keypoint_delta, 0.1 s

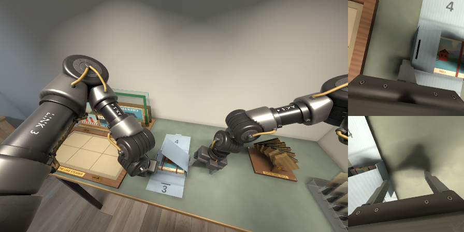R 125 516 280, -30 95 7, 93 31 -20, 95. L -112 532 293, 9 91 40, 97 0 -22, 0. Base. Camera 549, 0 61 79, 100 0 0

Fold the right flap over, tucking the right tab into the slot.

R483496505473471505469504506 L500504501500500500500500500 B500500500
